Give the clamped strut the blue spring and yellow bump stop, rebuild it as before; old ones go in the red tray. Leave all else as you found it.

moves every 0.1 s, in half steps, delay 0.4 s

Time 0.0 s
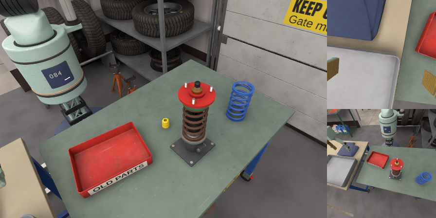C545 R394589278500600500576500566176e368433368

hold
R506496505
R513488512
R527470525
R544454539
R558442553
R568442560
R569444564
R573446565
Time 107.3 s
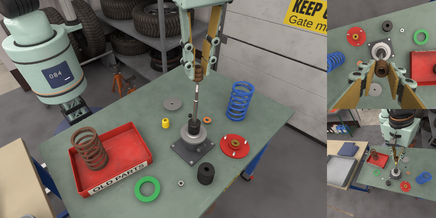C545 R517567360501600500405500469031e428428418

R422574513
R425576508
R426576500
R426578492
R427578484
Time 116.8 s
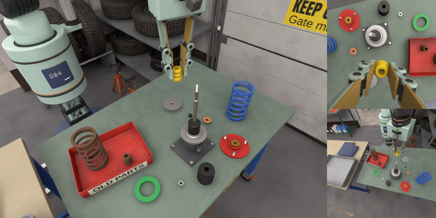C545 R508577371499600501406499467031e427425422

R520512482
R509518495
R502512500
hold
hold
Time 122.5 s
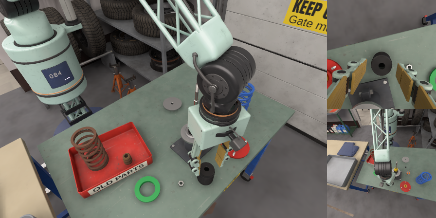C545 R526640326500600500406500467071e453483385

R500508500
hold
hold
R500500500500500500476
hold
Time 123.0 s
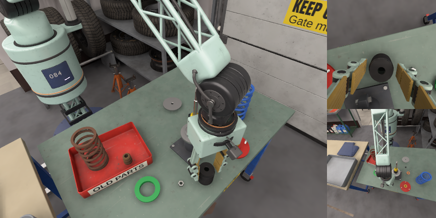C545 R526648326500600500406500467071e455488383

hold
hold
hold
hold
hold
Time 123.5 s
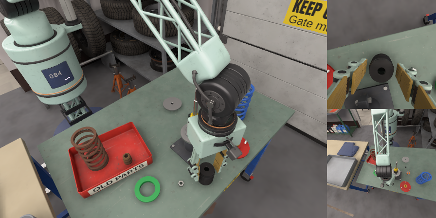C545 R526648326500600500406500467058e455488383

hold
R500486500
R500466500
R500436502
R500414502
R500396502
R500392504
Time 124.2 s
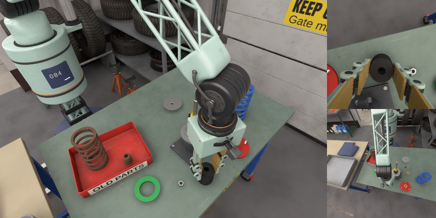C545 R526646326500600500406500467052e454486384

R499390506
R499390508
R497390510
R496390514
R496390518
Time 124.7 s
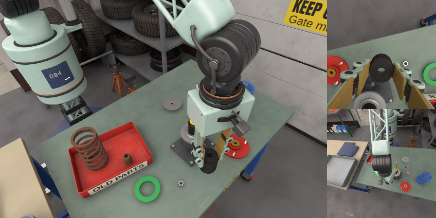C545 R526621327501600499406501467052e448469390

R495392524
R494394532
R491398541
R487410557
R486424571
